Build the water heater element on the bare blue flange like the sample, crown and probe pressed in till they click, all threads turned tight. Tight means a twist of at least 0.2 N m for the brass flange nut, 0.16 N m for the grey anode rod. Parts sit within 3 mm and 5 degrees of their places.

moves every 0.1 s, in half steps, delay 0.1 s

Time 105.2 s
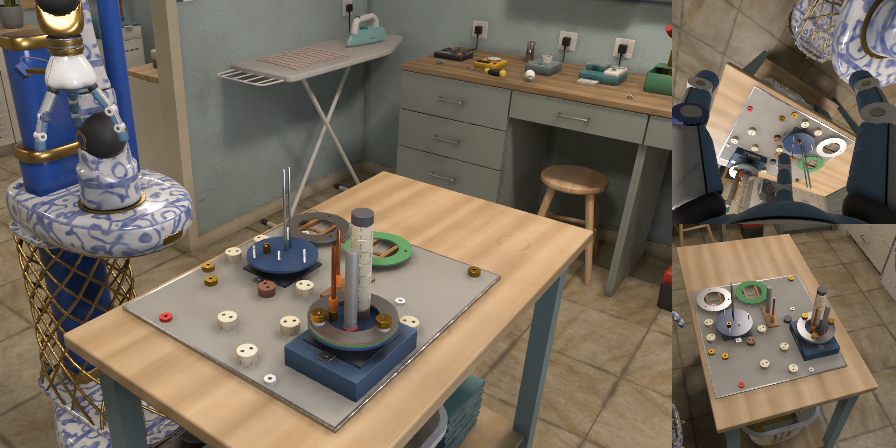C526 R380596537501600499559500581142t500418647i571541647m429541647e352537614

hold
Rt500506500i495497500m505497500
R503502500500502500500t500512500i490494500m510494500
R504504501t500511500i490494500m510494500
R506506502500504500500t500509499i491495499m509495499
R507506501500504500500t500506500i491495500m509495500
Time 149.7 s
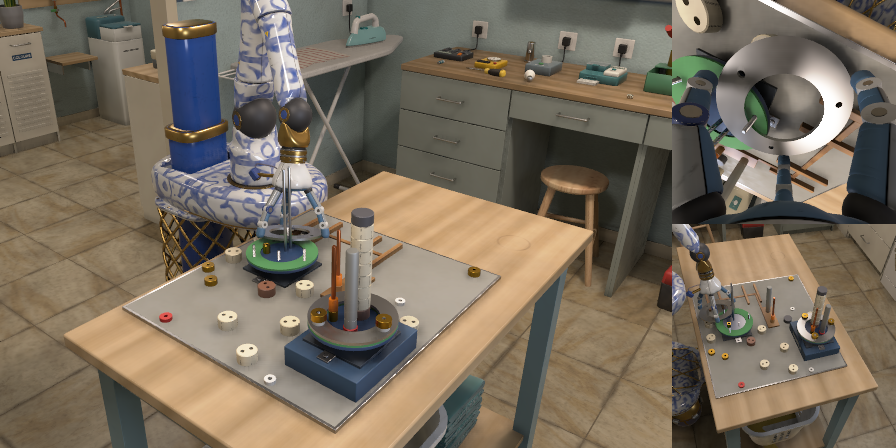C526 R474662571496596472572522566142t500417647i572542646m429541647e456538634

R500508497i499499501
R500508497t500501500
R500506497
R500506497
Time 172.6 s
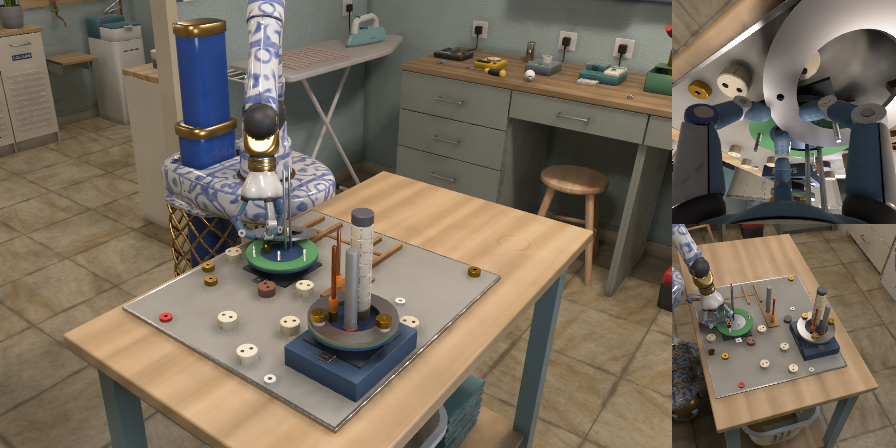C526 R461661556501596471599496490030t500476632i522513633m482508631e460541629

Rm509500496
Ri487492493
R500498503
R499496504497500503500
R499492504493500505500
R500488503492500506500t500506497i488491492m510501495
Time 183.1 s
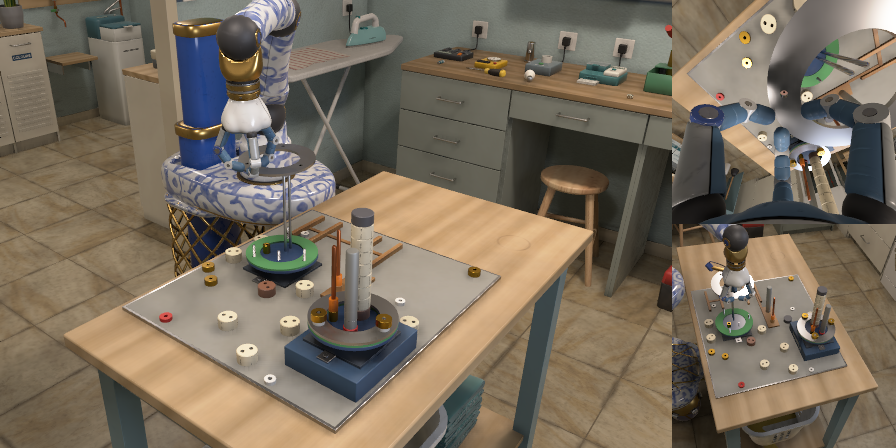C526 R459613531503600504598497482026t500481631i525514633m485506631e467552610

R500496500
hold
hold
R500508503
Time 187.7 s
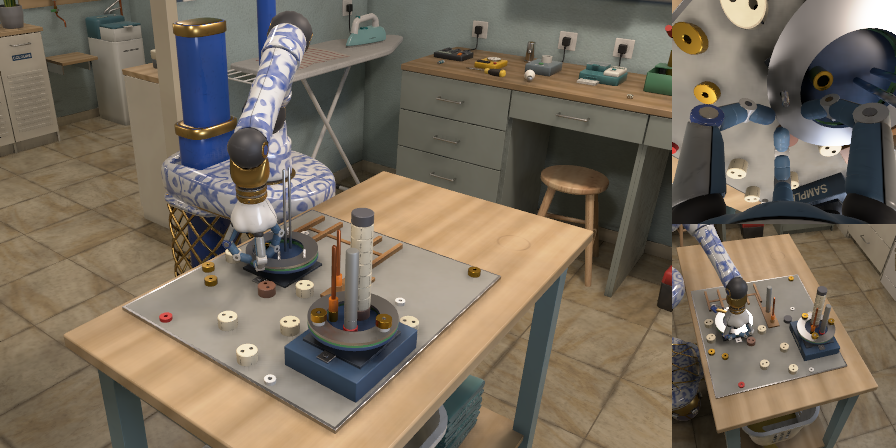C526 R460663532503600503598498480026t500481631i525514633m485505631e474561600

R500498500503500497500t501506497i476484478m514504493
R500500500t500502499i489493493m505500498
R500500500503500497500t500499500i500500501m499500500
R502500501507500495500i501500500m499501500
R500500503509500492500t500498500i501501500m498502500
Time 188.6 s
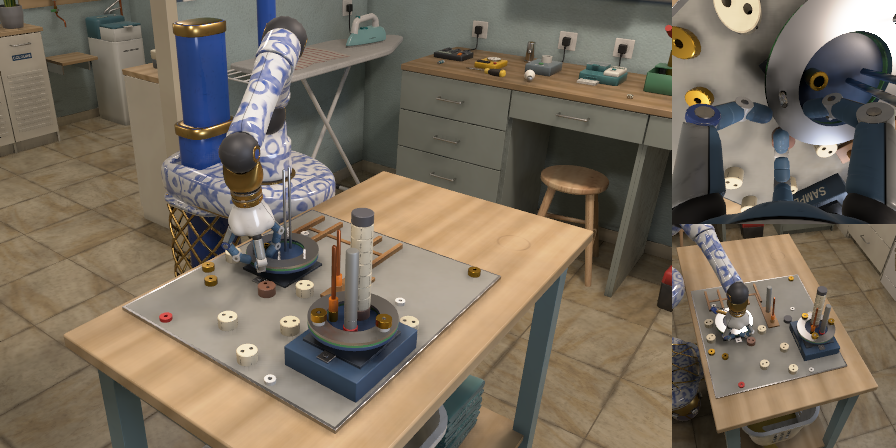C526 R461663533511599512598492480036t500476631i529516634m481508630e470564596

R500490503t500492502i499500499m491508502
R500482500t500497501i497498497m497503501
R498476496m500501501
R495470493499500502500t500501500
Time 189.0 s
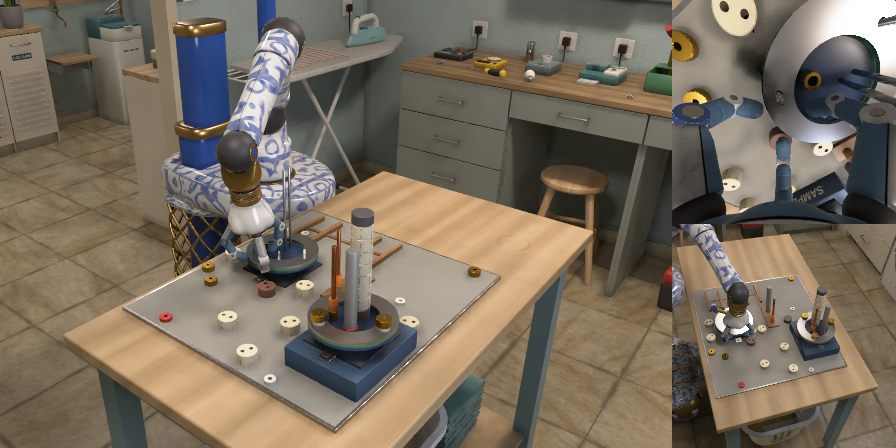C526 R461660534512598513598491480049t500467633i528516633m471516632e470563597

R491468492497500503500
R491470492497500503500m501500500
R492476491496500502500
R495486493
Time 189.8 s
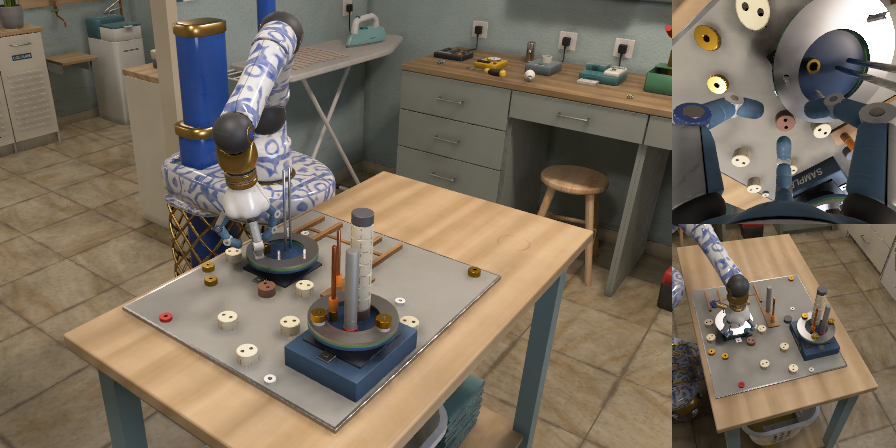C526 R459653531510599510598492480047t500468633i528516633m473516633e469561599

R496490570t500495507i508505510m492505510
R500484602498500499500t500487513i510506512m488507513
R506484620497500497500t500484511i514508510m486508510
R524486627t500486506i511506505m490506505
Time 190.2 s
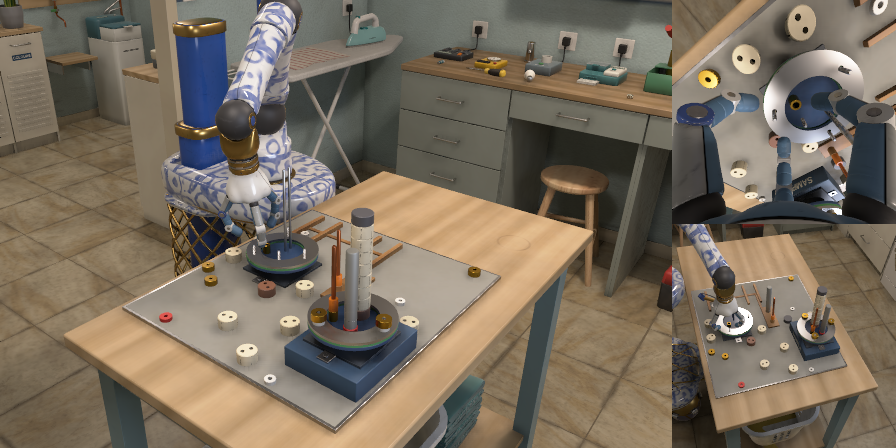C526 R459650551511599508598491480074t500456645i539523645m460523645e467548616

R542490621500500500500
R566502599500504500500
R588514576500508500500t500498500
R606528547501510498500
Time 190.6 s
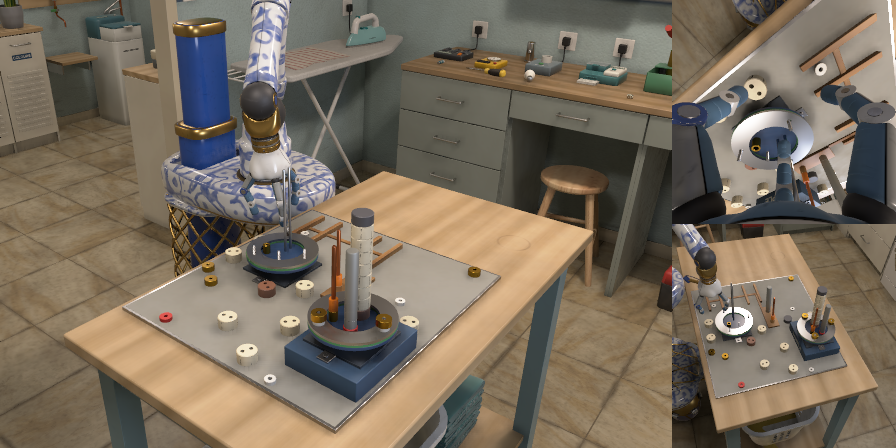C526 R470650572512599506597490478088t500448646i546526647m455526647e463541632

R614538525501512498500
R601540514501510498500
R573532509500508500500e544512488
R540516505
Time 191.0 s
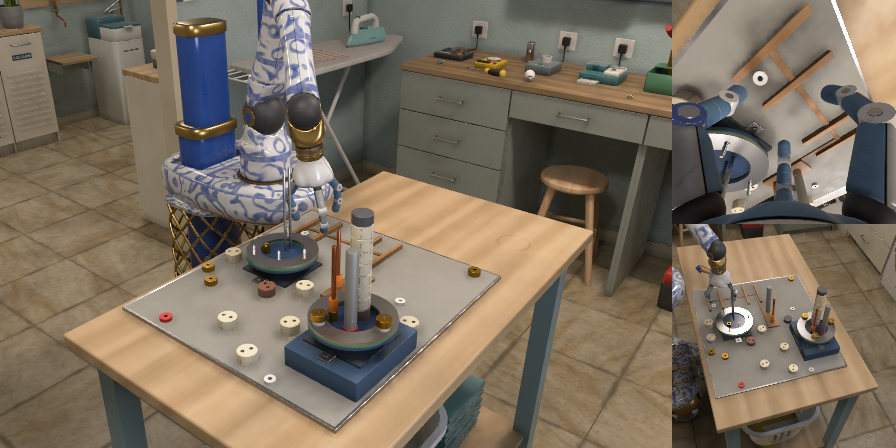C526 R493659578512599506595491470089t500447647i546526647m455526647e472542633

R514504502
R501500498
hold
hold
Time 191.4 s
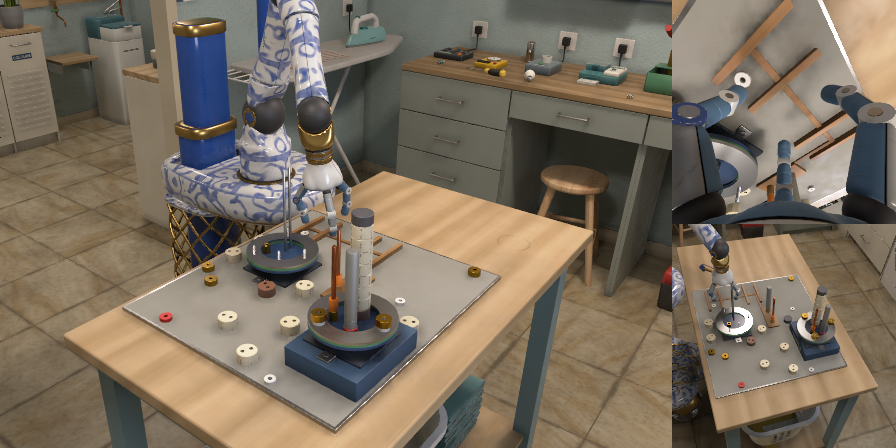C526 R495659578512599505595490469089t500447647i546526647m455526647e473542633

hold
R498498506484502500500
R497496510472502502500
R497494510479500500500
hold
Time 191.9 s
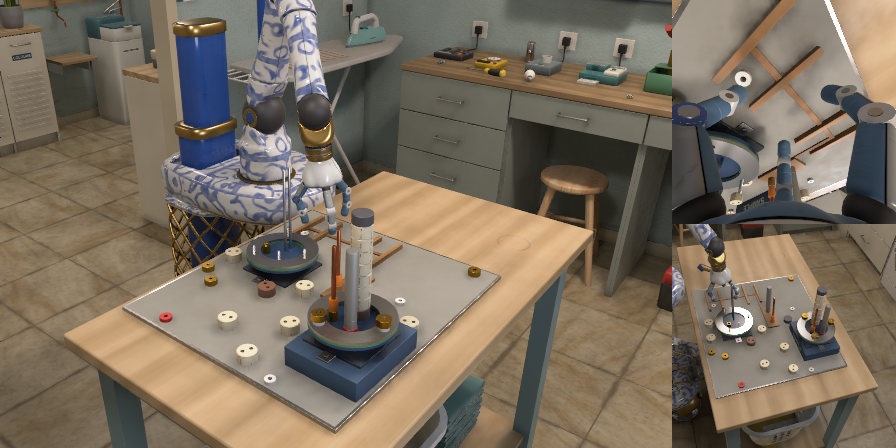C526 R495659579512599493594487470089t500447647i546526647m455526647e468540639

hold
hold
hold
R500504500
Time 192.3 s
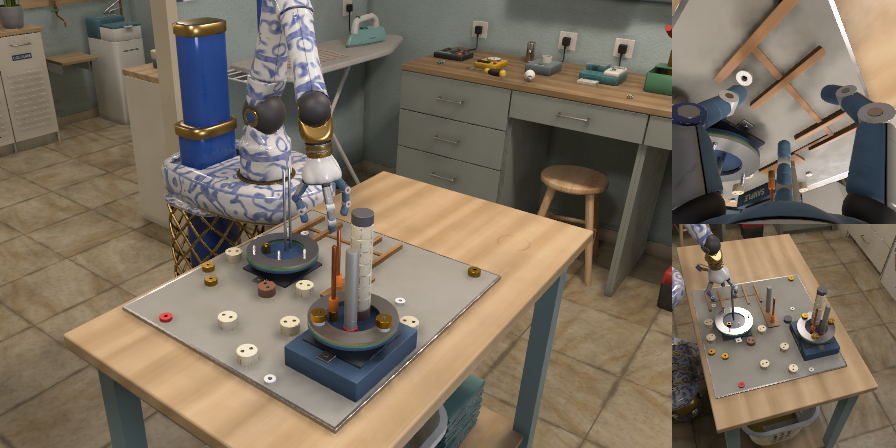C526 R495659579512599492594486470089t500447647i546526647m455526647e468540639

R502510501499502502500
R502512501
R499510502
R499510502502500501500
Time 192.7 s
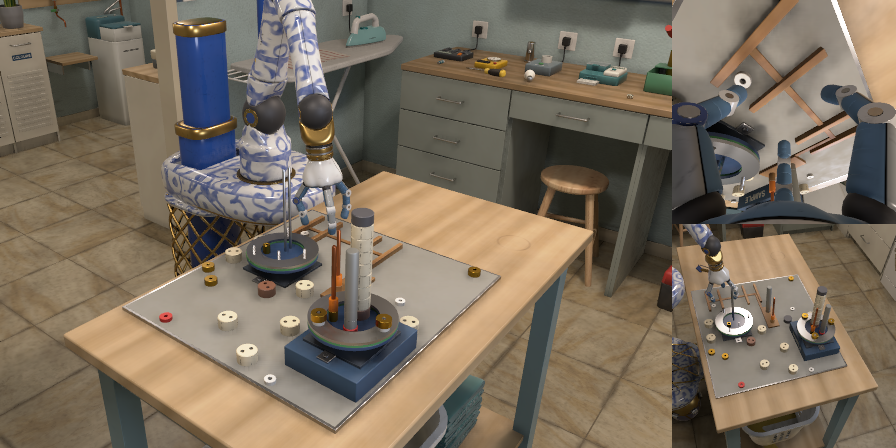C526 R495661579511599491594487470089t500447647i546526647m455526647e470540638

R500512500
R500512500
R500510500
R500510500
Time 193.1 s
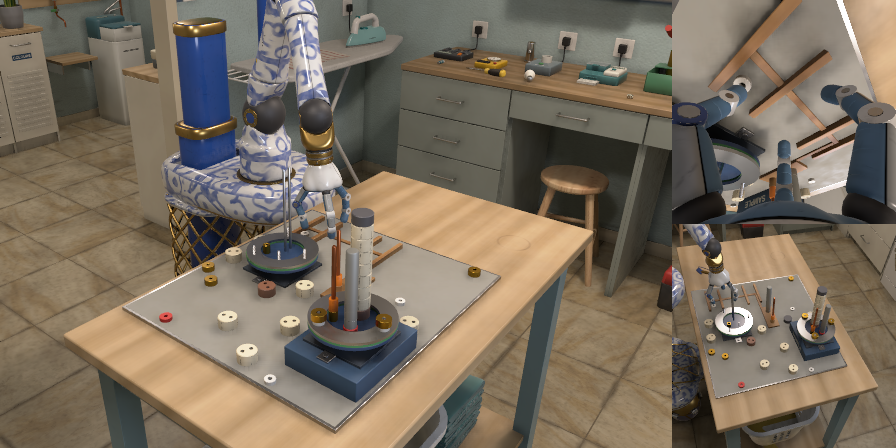C526 R495663579510599492594487470089t500447647i546526647m455526647e471541636

R500510500
R500510500
R500510500
R500510500
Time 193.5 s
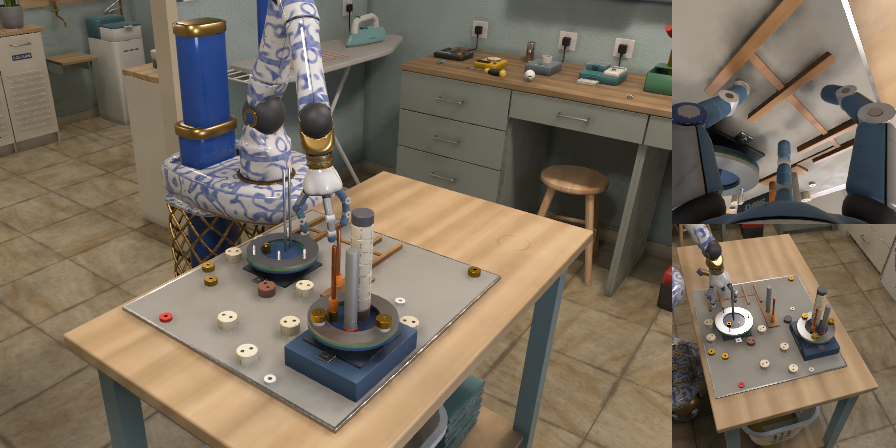C526 R495665579510599492594488470089t500447647i546526647m455526647e473541635

R500500500
Rt500499500
hold
hold
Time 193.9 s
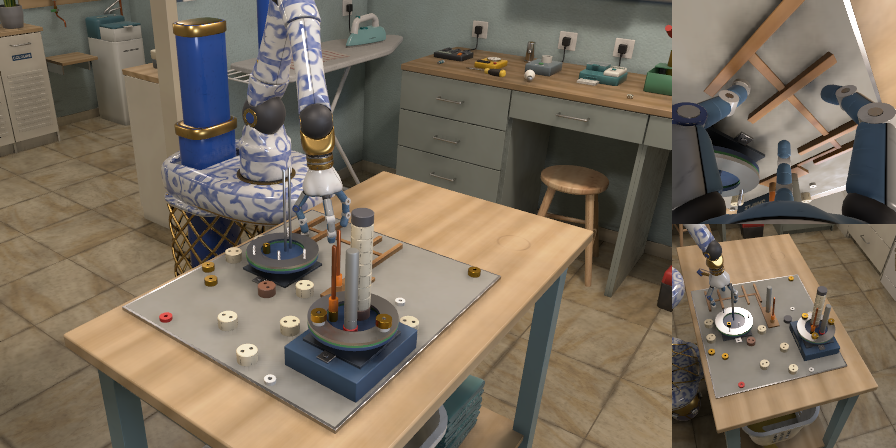C526 R495666579510599492594488469089t500447646i546526647m455526647e473542635

hold
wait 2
R498500493
R493500484
R492500478
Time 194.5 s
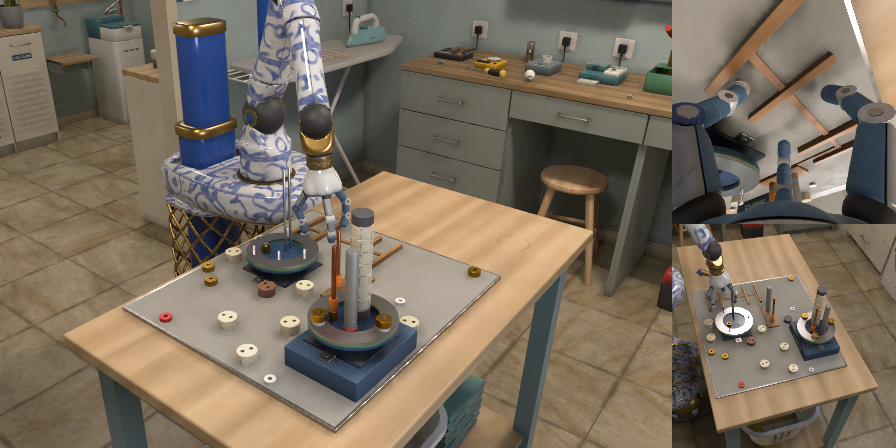C526 R494666578510599492594488469089t500447646i546526647m455526647e473542634

R491500477
R491500479
R491500479
R491500477
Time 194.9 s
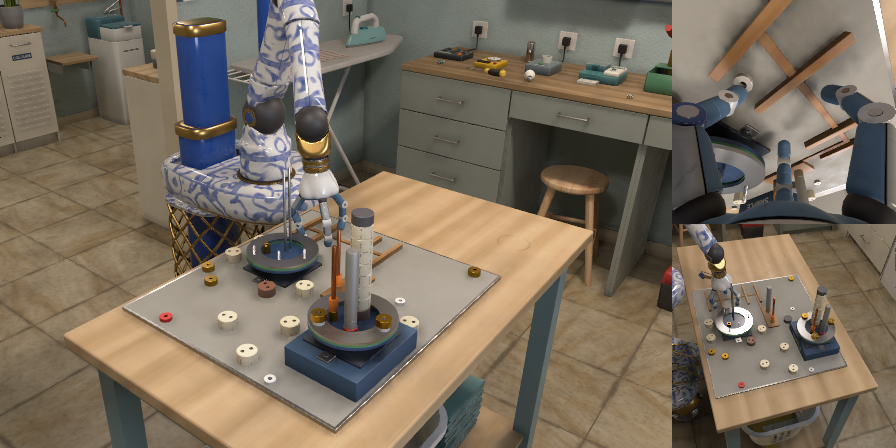C526 R492666573510599492594488469089t500447646i546526647m455526647e474543631

R491500479
R495500488
R498500496
hold
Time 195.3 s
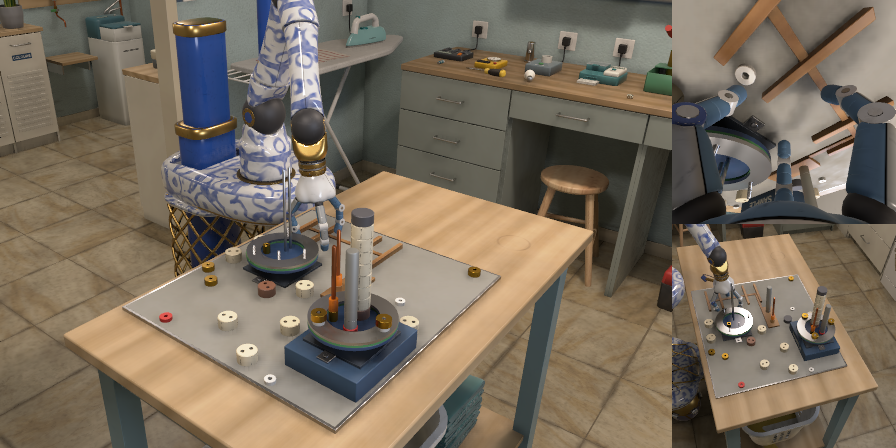C526 R491666570510599492594488470089t500447646i546526647m455526647e474544629

hold
R504494501
R507488504
R507488514
R504492524
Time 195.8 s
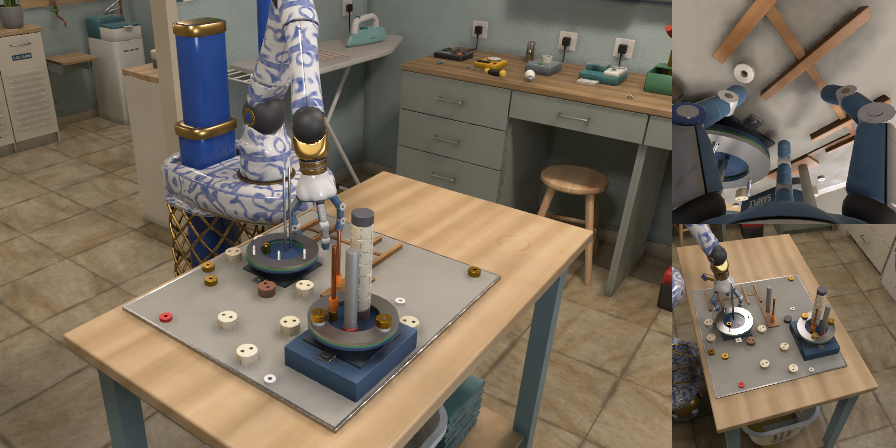C526 R492664570510599491594487469089t500447646i546526647m455526647e474543630

R500498521
R501502514
hold
hold
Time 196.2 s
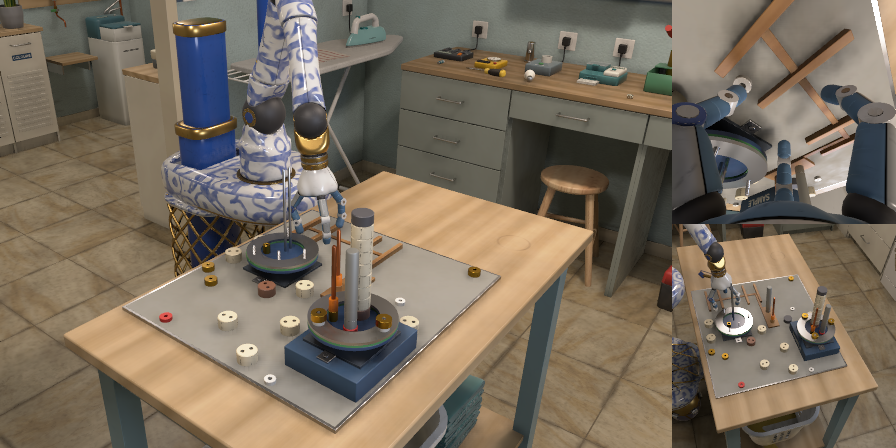C526 R492664574510599492594487469089t500447646i546526647m455526647e472542633

hold
R500502500
R500504500
R500506500
R500508500
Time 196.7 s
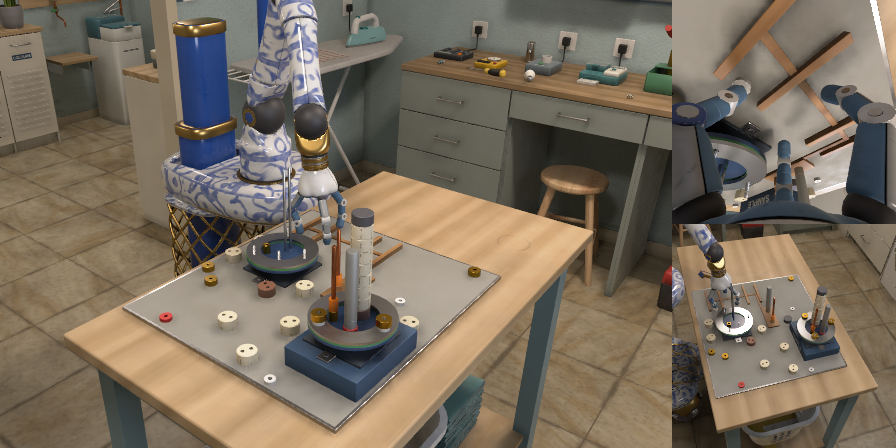C526 R492665574510599492594487469089t500447646i546526647m455526647e473542633

R500508500
R500506500
R500500500
hold
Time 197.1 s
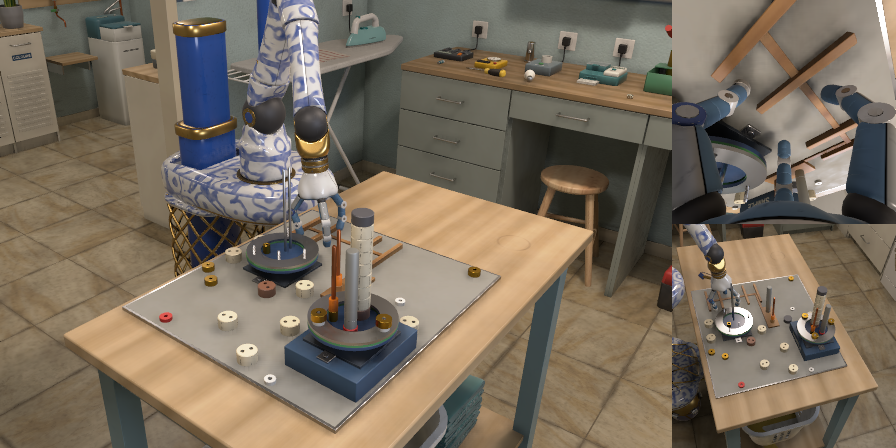C526 R492666574510599492594488469089t500447646i546526647m455526647e473543632

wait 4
Rt500500501
R500502500
hold
R501504496
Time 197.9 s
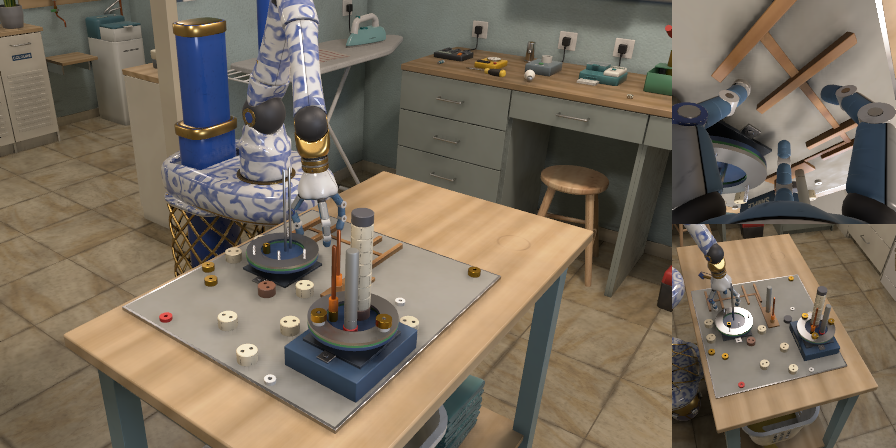C526 R492666574510599492594488469089t500447647i546526647m455526647e473543632

R501502493
R500502487
R499500486
R499500486
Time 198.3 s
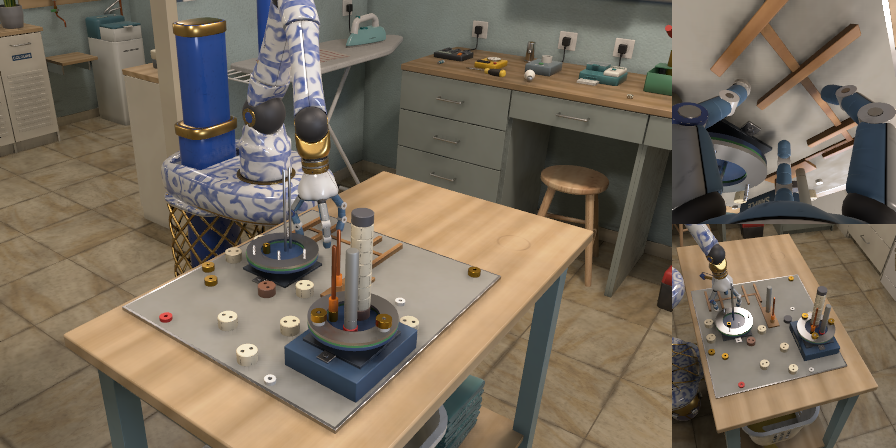C526 R492666572510599492594488469089t500447647i546526647m455526647e474543631

R499502483t500499500
R499500486
R499500489t500500499
hold
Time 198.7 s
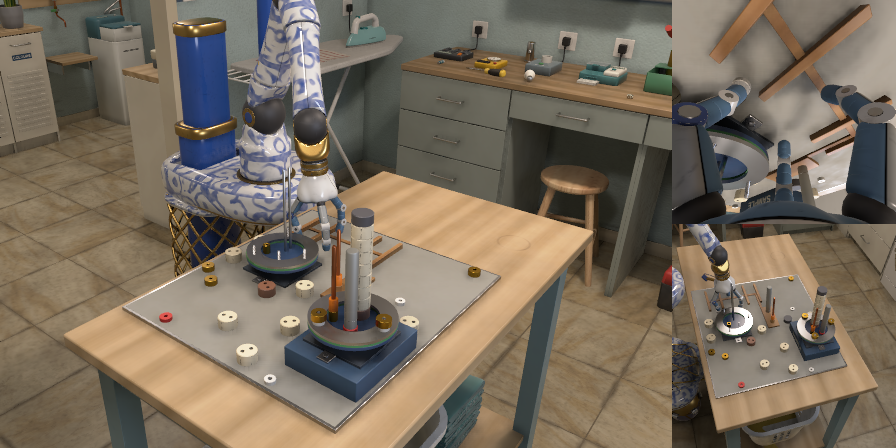C526 R492666569510599492594488470090t500446647i546526647m455526647e475544629

R500500497498500499500
R500500500
hold
Rt500503501i498499500m501499500
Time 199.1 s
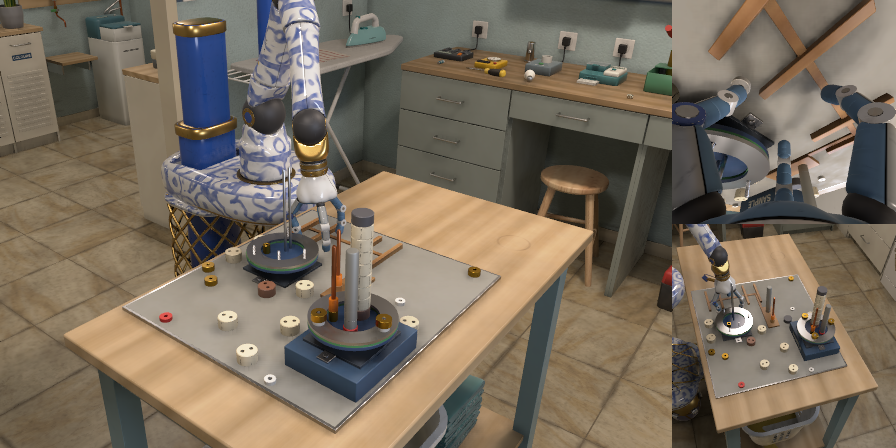C526 R492666569511599491594487470089t500447646i546526647m455526647e474544629

R500492500t500508501i493496500m506496500
R500486500t500512496i490494496m510494496
R500480500t500512493i490494494m510494494
R500476500t500511489i490494489m510494489
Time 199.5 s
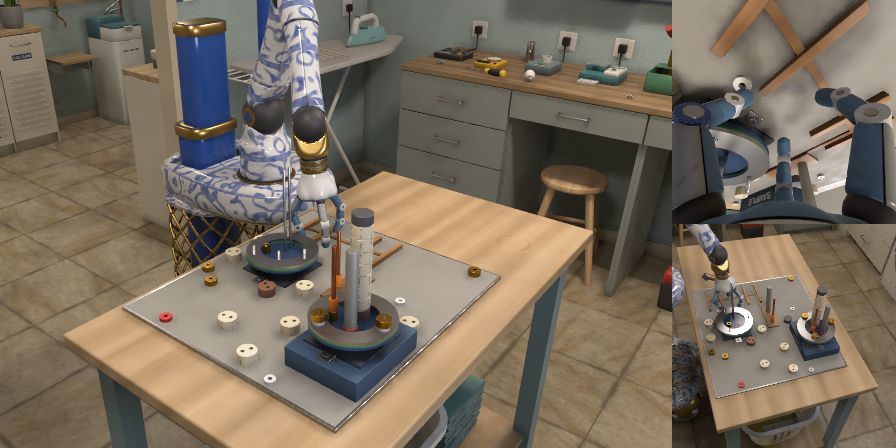C526 R492663569511599491594487470067t500459643i536521643m464521644e473543630

R500476500t500512489i489494489m511494489
R500480500t500510493i490494492m510494492
R496490502500496500500i491495496m509495496
R492498504500494503500t500503499i498499499m502499499
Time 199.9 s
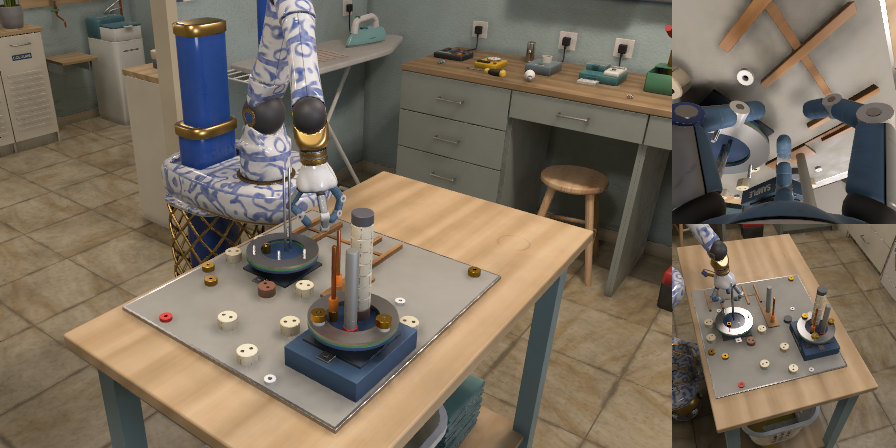C526 R491659569511599491595487471039t500472633i524514633m476514633e471542633

R488502505500490503500t500502500i496498500m504498500
R485506506499484504500t500502501i499500500m501500500
R479508506498480506500t500499501i492495496m508495496
R477510509498478506500t500503500i499499500m501499500
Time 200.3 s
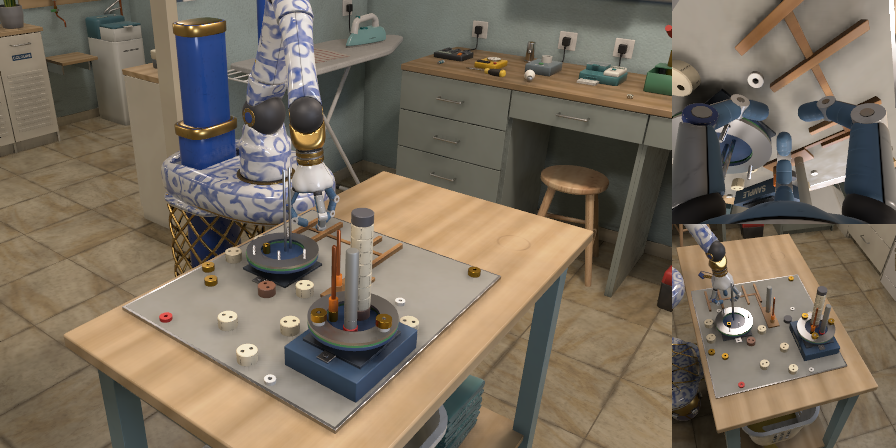C526 R488660570508599491598490481033t500474634i520512632m480512632e470541633

R474512509499476507500t500506496i495497497m505497497
R474514509499476507500t500502499i502501502m498501502
R478512510500478506500t500501500m498501501
R479510509499482504500t500499501
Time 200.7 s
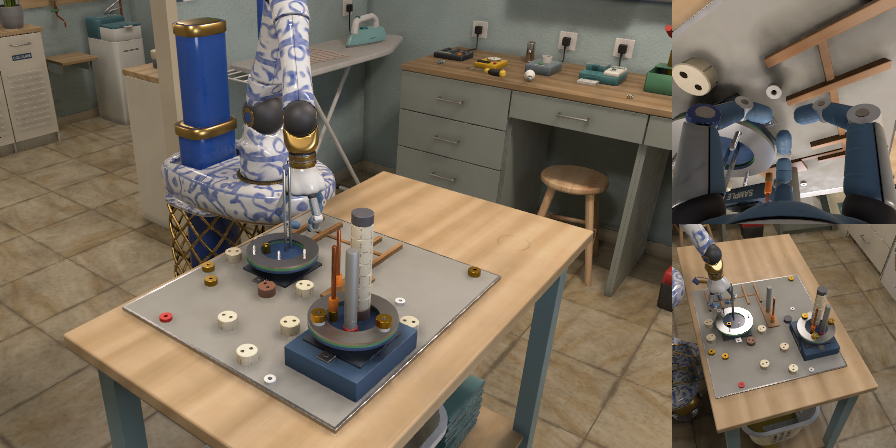C526 R483663572505600492600495499028t500477632i519511632m481511632e469541633

R485508506499486504500
R488506505500490503500
R493504502500494503500
R497500500
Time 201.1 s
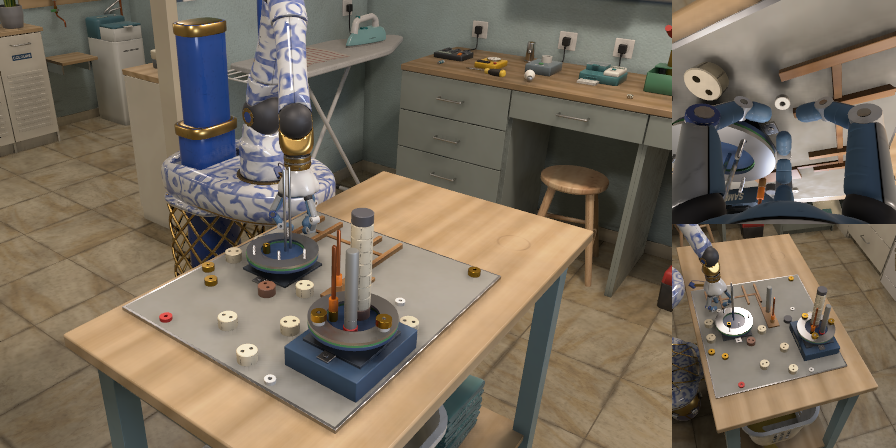C526 R480664573504600492600497507030t500477632i520511633m480511632e468541632

hold
hold
R500524500
R500546500
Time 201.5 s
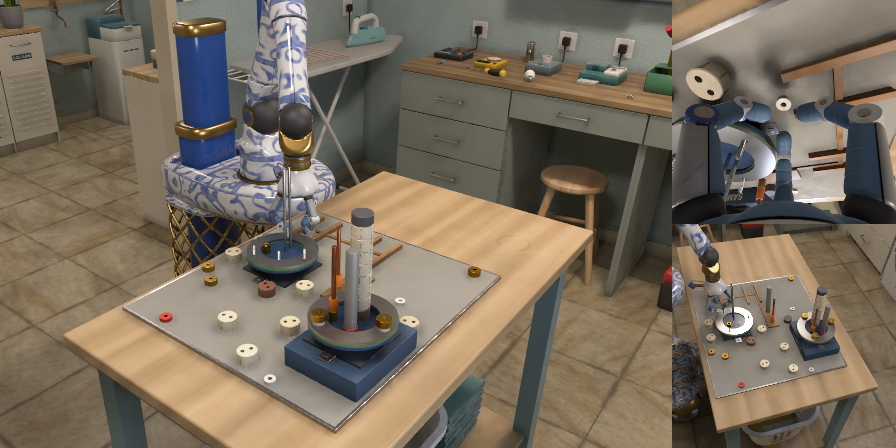C526 R480665573503600492600497507030t500477632i520511633m480512632e469541632

R501542498
R500526500
R499514502
hold
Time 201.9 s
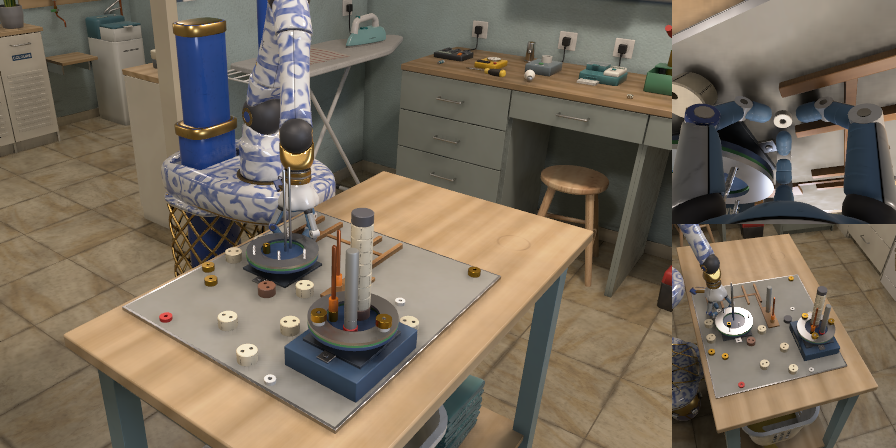C526 R480673573503600492600497507030t500477632i520511632m480512632e472544626

hold
Rt500503500i499499501m502499500
Rt500505500i497498501m504498500
hold
R500502500t500504500i497498501m504498500
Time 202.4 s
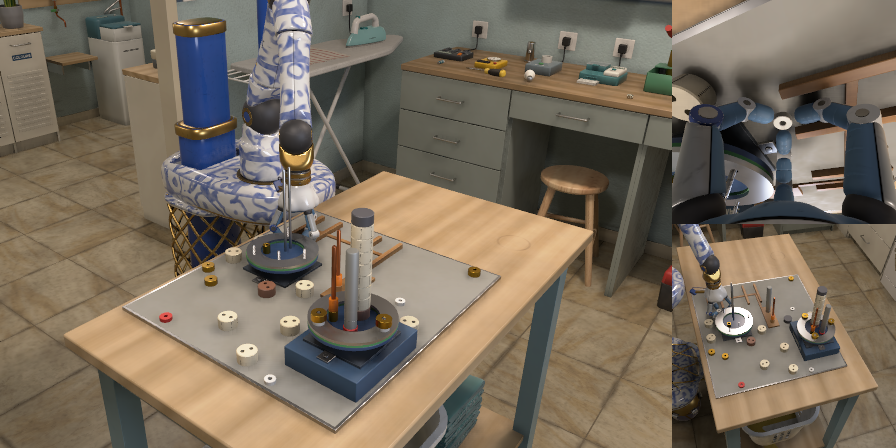C526 R480673573503600492600497507023t500481632i517510632m483510632e472544626

R500504500t500503501i497498501m504498500
Rt500503501i497498501m504498500
Rt500498501i501500501m501500500
Rt500500499i499499499m503498498
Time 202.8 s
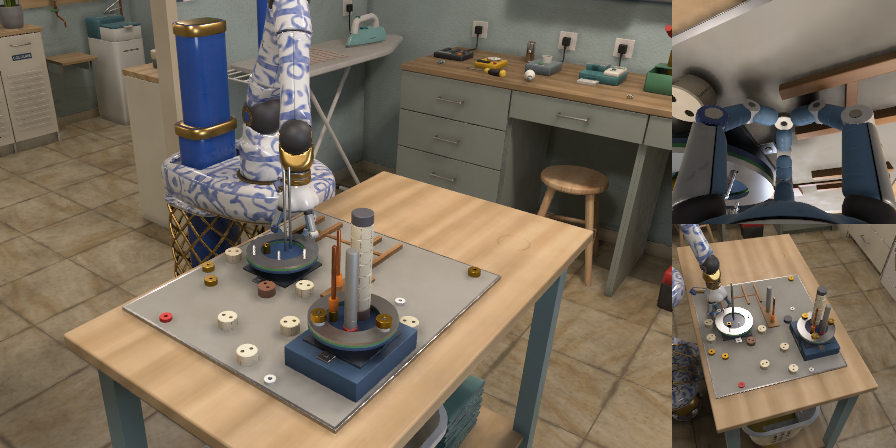C526 R480673573503600492600497507017t500484632i514508632m486509633e472544626

Rt500502498i496498497m505497496
R500502500t500503498i494497497m506496495
Ri495498498
Rt500504499i495498498m506497497
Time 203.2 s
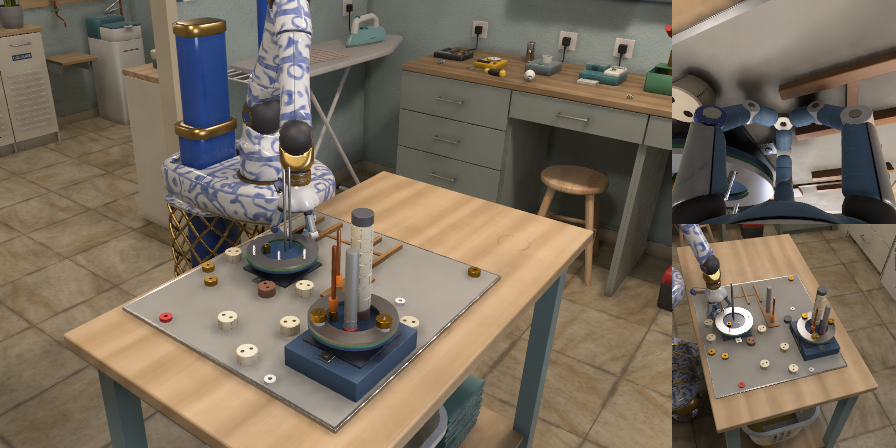C526 R480673573503600492600497507015t500484631i513507630m487508631e472545626

hold
hold
R500480500m506496497
R498458499
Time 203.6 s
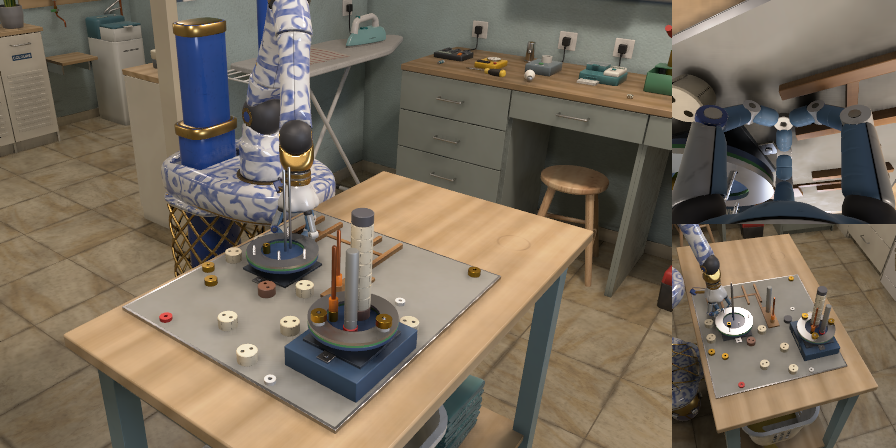C526 R480672573503600492600497507015t500485631i513507631m487508632e472544627

R497450495500496500500t500501499i497498499m503497498
R493450486500488500500t500502499m504497498
R486446467497474500500i496498498m505497497
R477442452496462502500t500503498
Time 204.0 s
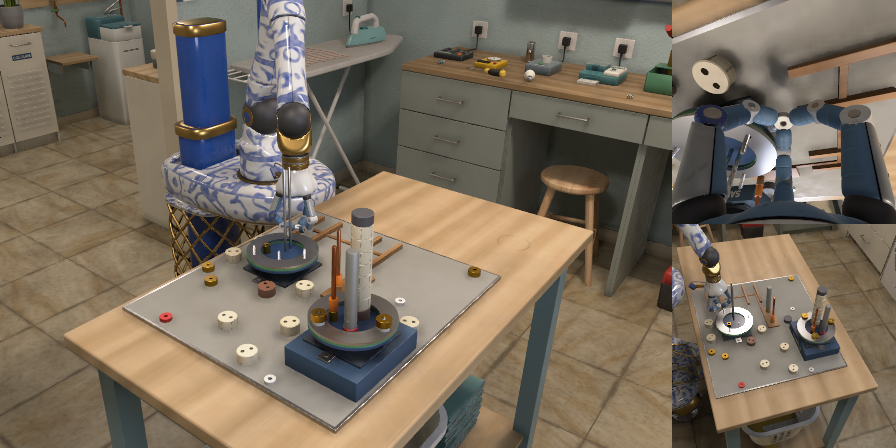C526 R478660570504600491598497517015t500484632i513507631m486508632e466541633

R476454451497464503500
R481470458499472502500t500504498i495498497m506497496
R489486475
R496496492498496499500t500503498i496498497m504497497
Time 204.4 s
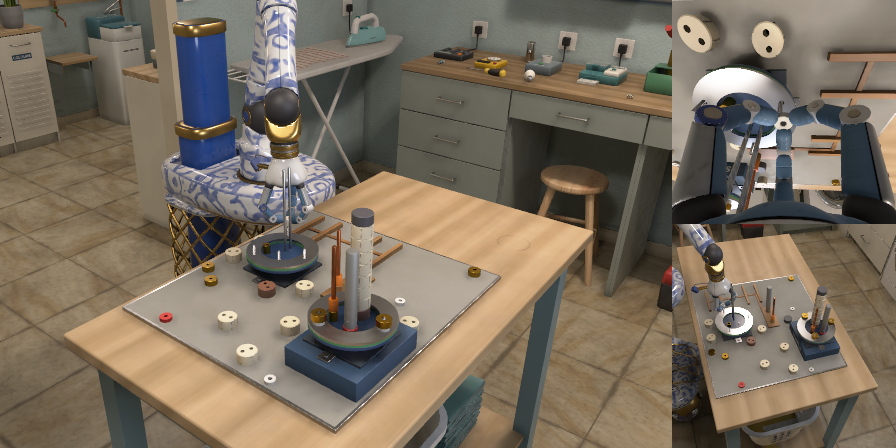C526 R474653561505599491593499537015t500484631i513507631m487508632e465541631

Rt500502499i497499498m503497498
hold
R500500500499500502500
R500506500496500502500
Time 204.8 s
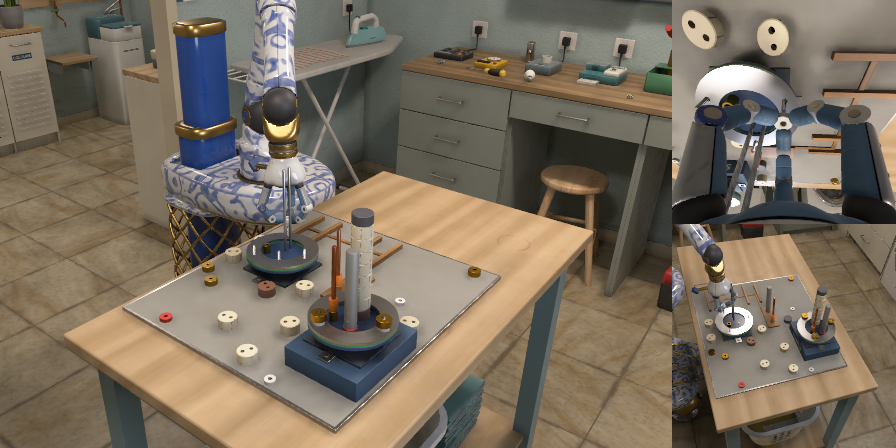C526 R474653561505599490593499538015t500484632i513507631m486507632e464541631

R500510500493500499500
R500512500
R500512500
R500512500
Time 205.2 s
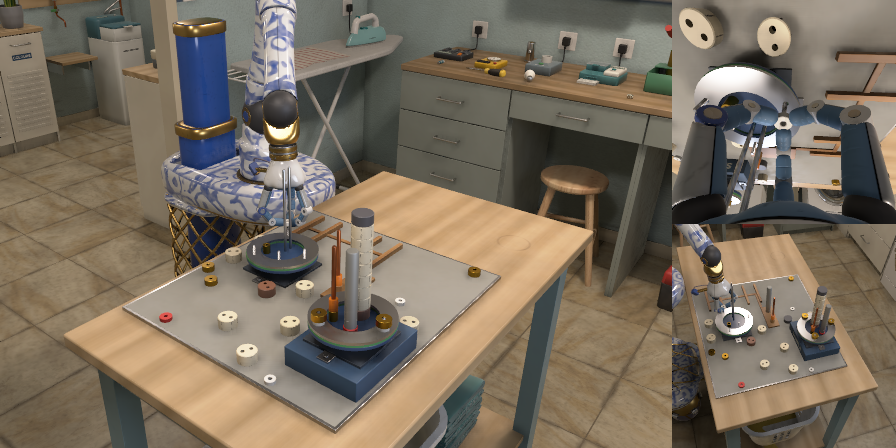C526 R474655561505599487593500538015t500484632i513507631m486507632e465541631

R500510500
R500506500
hold
R500500500
